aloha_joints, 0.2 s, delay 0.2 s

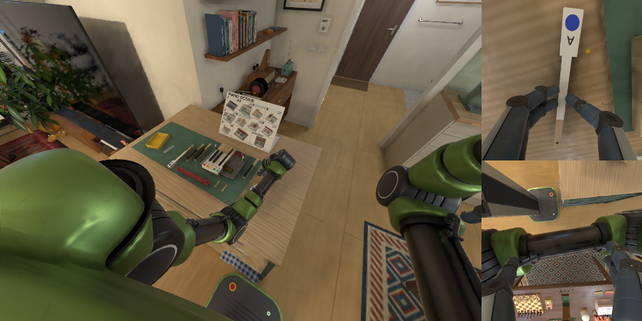R joints -3 76 130 -2 114 1, 270 -207 1447, 0 0 -100, 100 0 0, 126, tips 0 -75 146, 12 74 147, -12 74 147. L joints -12 24 84 -39 -96 -110, 629 172 921, 1 -1 -100, 41 91 0, 8, tips 0 14 144, 12 -11 147, -12 -11 146. Torso joints 659. Base. Head 30 48. Camera 104 39 1663, 58 33 -75, 50 -87 0
[-0.213, 0.426, 1.464, -0.678, -1.676, -1.923, 0.06, 0.000, 0.014, 0.144, 0.012, -0.011, 0.147, -0.012, -0.011, 0.146, -0.053, 1.326, 2.271, -0.037, 1.989, 0.026, 1.00, 0.000, -0.075, 0.146, 0.012, 0.074, 0.147, -0.012, 0.074, 0.147, 0.659, 0.000, 0.000, 0.000, 0.523, 0.838]

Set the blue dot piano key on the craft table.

[-0.212, 0.420, 1.446, -0.676, -1.656, -1.906, 0.09, 0.000, 0.016, 0.144, 0.012, -0.013, 0.147, -0.012, -0.014, 0.146, -0.054, 1.325, 2.271, -0.037, 1.990, 0.026, 1.00, 0.000, -0.075, 0.146, 0.012, 0.074, 0.147, -0.012, 0.074, 0.147, 0.659, 0.000, 0.000, 0.000, 0.522, 0.838]
